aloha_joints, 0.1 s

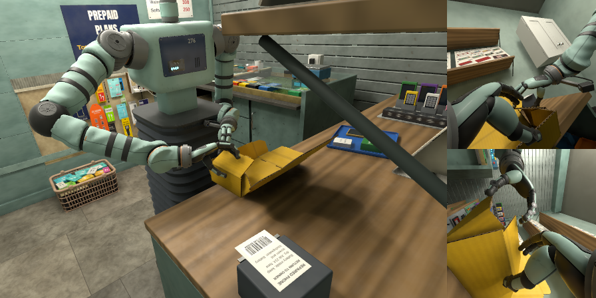R joints 35 60 -71 108 54 21 -41, 429 -101 940, 65 47 -60, 1 78 63, 53, tips 13 6 104, 18 72 105, 3 72 105. L joints -12 5 -39 117 23 -23 4, 334 -57 946, 42 -63 -66, -68 26 -68, 62, tips 13 -2 104, 17 -77 105, 3 -77 105. Torso joints 337. Base. Camera 955 -521 1311, -72 55 -43, 63 78 -6
[-0.215, 0.095, -0.673, 2.044, 0.395, -0.403, 0.066, 0.77, 0.013, -0.002, 0.104, 0.017, -0.077, 0.105, 0.003, -0.077, 0.105, 0.608, 1.040, -1.235, 1.877, 0.938, 0.373, -0.713, 0.65, 0.013, 0.006, 0.104, 0.018, 0.072, 0.105, 0.003, 0.072, 0.105, 0.337, 0.000, 0.000, 0.000]

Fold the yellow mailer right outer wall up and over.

[-0.184, 0.099, -0.662, 2.009, 0.405, -0.386, 0.069, 0.77, 0.013, -0.002, 0.104, 0.017, -0.077, 0.105, 0.003, -0.077, 0.105, 0.608, 1.039, -1.236, 1.876, 0.938, 0.372, -0.713, 0.64, 0.013, 0.006, 0.104, 0.019, 0.070, 0.105, 0.004, 0.072, 0.105, 0.337, 0.000, 0.000, 0.000]
